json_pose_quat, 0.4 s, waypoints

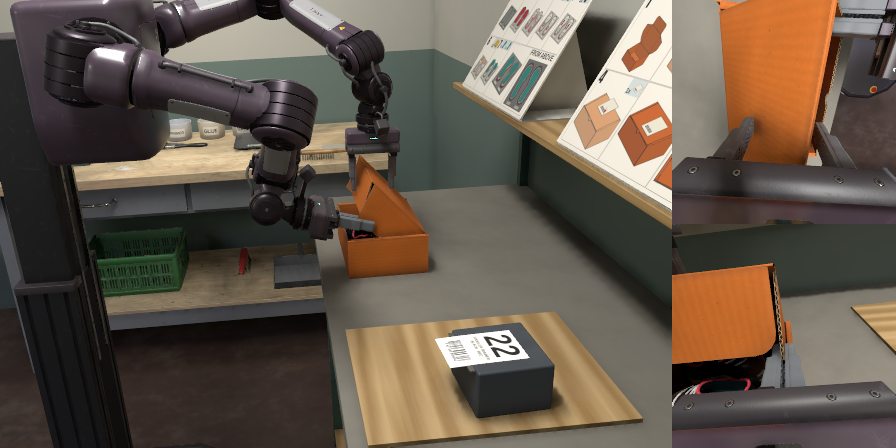R 515 -3 963, 96 0 -26, -1 -100 -1, 2. L 542 119 1010, -2 0 -100, -100 0 2, 71. Base. Camera 363 -1213 1449, 7 93 -37, 99 -9 -5
{"right": {"position": [0.515, -0.003, 0.963], "rotation": [0.003, -0.795, 0.006, -0.607], "gripper": 0.002}, "left": {"position": [0.542, 0.119, 1.010], "rotation": [0.005, 0.708, -0.706, -0.008], "gripper": 0.071}, "base": [0.000, 0.000, 0.000]}

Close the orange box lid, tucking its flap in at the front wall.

{"right": {"position": [0.513, -0.002, 0.965], "rotation": [0.001, -0.801, 0.006, -0.599], "gripper": 0.015}, "left": {"position": [0.541, 0.120, 1.008], "rotation": [0.007, 0.708, -0.706, -0.012], "gripper": 0.070}, "base": [0.000, 0.000, 0.001]}
